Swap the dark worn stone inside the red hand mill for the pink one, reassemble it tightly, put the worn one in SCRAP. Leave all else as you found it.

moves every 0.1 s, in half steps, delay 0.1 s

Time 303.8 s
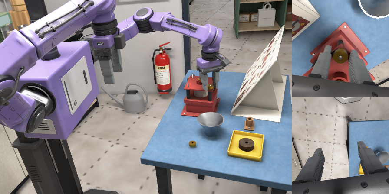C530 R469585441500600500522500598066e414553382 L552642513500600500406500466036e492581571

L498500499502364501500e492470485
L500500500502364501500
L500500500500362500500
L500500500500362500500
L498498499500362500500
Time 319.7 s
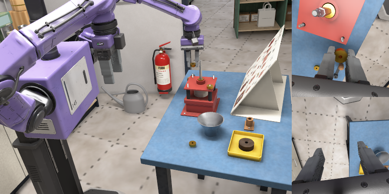C530 R469585441500600500522500597066e414553382 L539631545500600500401500517024e463541545

L500528494
hold
hold
hold
hold
L499502502
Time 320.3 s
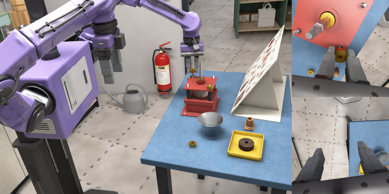C530 R469585441500600500522500597066e414553382 L539636542500600500401500511024e464542543

L499504502
L499508502
L500510500
L500512500
L500512500
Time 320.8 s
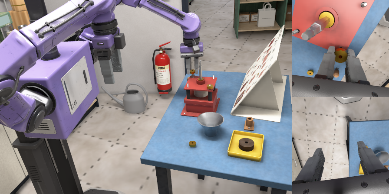C530 R469585441500600500522500597066e414553382 L539637543500600500401500511024e464542543

L498512499
L498510499
L498510499
L498512499
L498512499
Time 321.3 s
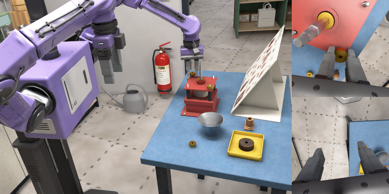C530 R469585441500600500522500597066e414553382 L539640543500600500401500511024e465543542

L498512499
L500498500
L498498499
hold
hold
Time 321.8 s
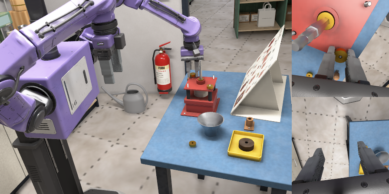C530 R469585441500600500522500597066e414553382 L539641543500600500401500511024e466543542

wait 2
L497498500500508500500
L497500500499546502500
L497500500499590502500
L497500500499622502500
L497500500499636502500
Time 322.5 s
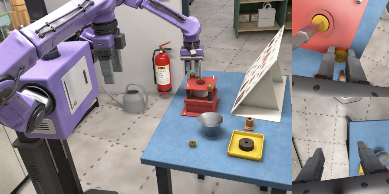C530 R469585441500600500522500597066e414553382 L539641543500600500405500533024e466543545

L497500500499638502500
L497500500499640502500
L497500500499638502500
L497500500499638502500e511518576
L497500500499638502500
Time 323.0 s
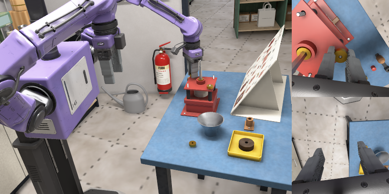C530 R469585441500600500522500597066e414553382 L539641543500600500478500598024e468544559

L497500500500640500500
L497498500500640500500
L497498500500638500500e512536569
L497498500500638500500
L497498500500638500500
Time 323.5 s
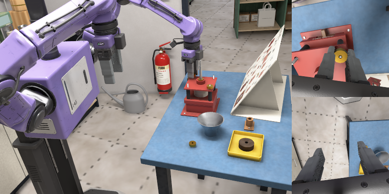C530 R469585441500600500522500597066e414553382 L539641542500600500573500568024e470549574

L499498502500638500500
L499498502500638500500e512546553
L499498502500638500500
L499498502500638500500
L499498502500636500500
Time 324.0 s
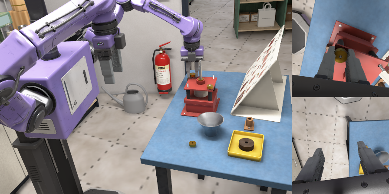C530 R469585441500600500522500597066e414553382 L539641542500600501596500472024e473559586

L499498502500636500500e508546536
L499498502500636500500
L499498502500638500500
L499498502500638500500
L499498502500638500500
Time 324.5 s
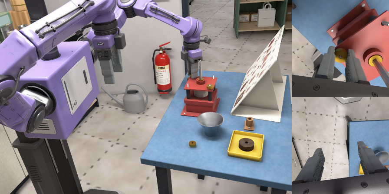C530 R469585441500600500522500597066e414553382 L539641542500600500525500403024e474568594

L499498502500636500500e506540521
L500498500500630500500
L500498500500590500500
L500498500500548500500
hold
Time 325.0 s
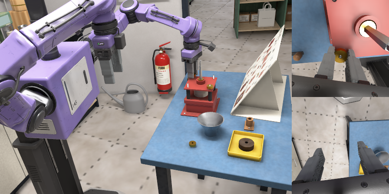C530 R469585441500600500522500597066e414553382 L539641542500600500435500424024e476576598

hold
hold
L499498502500454500512
L499498502500408500500
L499498502500372500500
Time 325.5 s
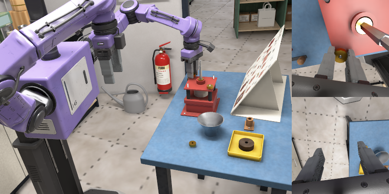C530 R469585441500600500522500597066e414553382 L539641542500600500434500425026e476576598

L500500500500364500500e495468485
L500500500500362500500
L500500500500362500500
L500500500500362500500
L498500499500364500500e492458469
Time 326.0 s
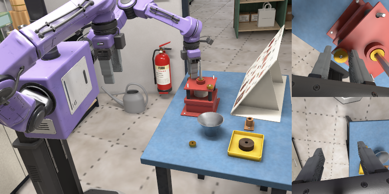C530 R469585441500600500522500597066e414553382 L539641543500600500527500404036e474568594

L498498499500364500500
L498498499500364500500
L500500500502362501500e491458458
L500500500502362501500
L500500500500362500500
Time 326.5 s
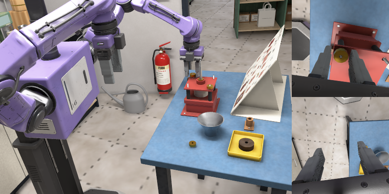C530 R469585441500600500522500597066e414553382 L538641542500600500596500474036e472559586

L500498500500364500500
L500498500500364500500e489462448
L500500500500364500500
L500500500500364500500
L500500500500364500500
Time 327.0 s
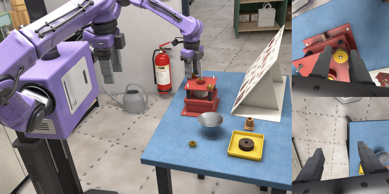C530 R469585441500600500522500597066e414553382 L538641542499600500572500569036e470550575

L500500500500364500500
L498500499500364500500e490478435
L498500499500362500500
L500500500500362500500
L500500500500364500500
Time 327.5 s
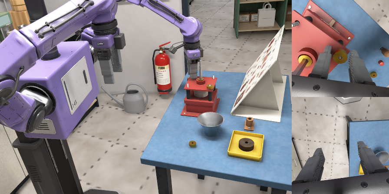C530 R469585441500600500522500597066e414553382 L538641542500600500477500597036e468544560

L500500500500364500500
L500500500500364500500
L500500500500370500500
L500500500500410500500
L500500500500454500500
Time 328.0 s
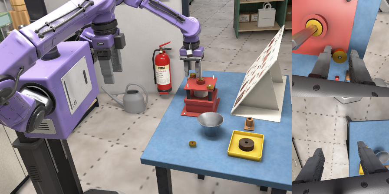C530 R469585441500600500522500597066e414553382 L538641542500600499405500531036e466543545

hold
hold
hold
L500500500500546500464
L500498500500592500500e505498552
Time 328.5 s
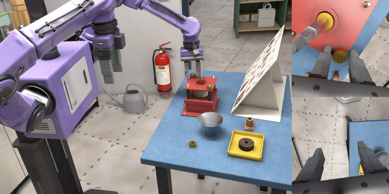C530 R469585441500600500522500597066e414553382 L538641542500600499401500511036e466543542

L499498502500628500500
L499498502500636500500
L499498502500638500500
L499498502499638502500
L499498502499638502500
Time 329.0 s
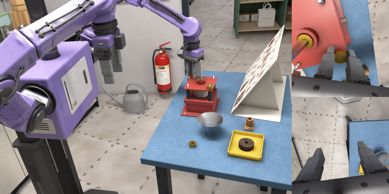C530 R469585441500600500522500597066e414553382 L539641542500600500441500581026e467543554

L499498502499636502500
L500498500500636500500e509522572
L500498500500636500500
L500498500500636500500
L500498500500636500500
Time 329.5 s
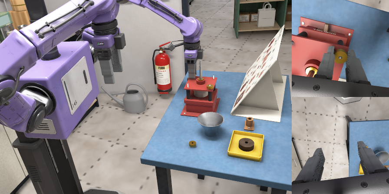C530 R469585441500600500522500597066e414553382 L538641543499600500540500592026e469547569

L500498500500636500500
L498498499499638502500e510542562
L498498499499638502500
L498498499499638502500
L498498499499636502500
